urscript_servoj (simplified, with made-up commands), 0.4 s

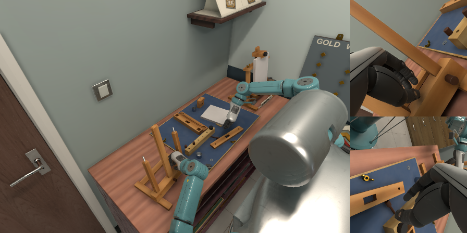R joints 106 69 -119 79 138 -64 -127, 487 -408 910, 38 4 -93, -34 94 -9, 11, tips 15 28 125, 15 65 126, 6 43 74. L joints 41 4 -61 97 -16 -76 49, 531 -36 871, 37 4 -93, -91 23 -35, 7, tips 15 -36 124, 23 -58 125, 6 -58 125. Torso joints 297. Base. Camera 67 376 1696, 56 -53 -64, -72 -69 -6
right: servoj([1.8430, 1.2072, -2.0800, 1.3702, 2.4058, -1.1137, -2.2236])
right: rq_move(227)
right: set_thumb([0.015, 0.028, 0.125])
right: set_index([0.015, 0.065, 0.126])
right: set_middle([0.006, 0.043, 0.074])
left: servoj([0.7236, 0.0775, -1.0636, 1.6949, -0.2806, -1.3317, 0.8625])
left: rq_move(236)
left: set_thumb([0.015, -0.036, 0.124])
left: set_index([0.023, -0.058, 0.125])
left: set_middle([0.006, -0.058, 0.125])
set_torso([0.297])
set_base([0.000, 0.000, 0.0000])

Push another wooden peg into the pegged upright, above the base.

right: servoj([1.6399, 1.1473, -2.0170, 1.3127, 2.5541, -1.0029, -2.3525])
right: rq_move(226)
right: set_middle([0.006, 0.043, 0.075])
left: servoj([0.7200, 0.0794, -1.0663, 1.6875, -0.2815, -1.3260, 0.8656])
left: rq_move(214)
left: set_thumb([0.015, -0.028, 0.125])
